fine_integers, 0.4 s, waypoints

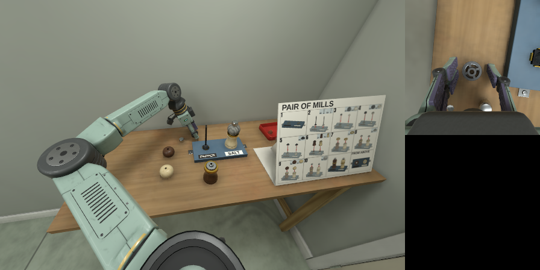R 778 -58 886, 4 -37 -93, -99 -11 0, 55. Base. Head -9 41. Camera 239 -13 1339, 74 -12 -66, -16 -99 0
77825,-5833,88594,21314,-18982,4143,5507,0,0,0,-1599,7213

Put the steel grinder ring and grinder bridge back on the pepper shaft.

77825,-5833,88594,21320,-18978,4143,2611,-11,0,0,-1586,7204
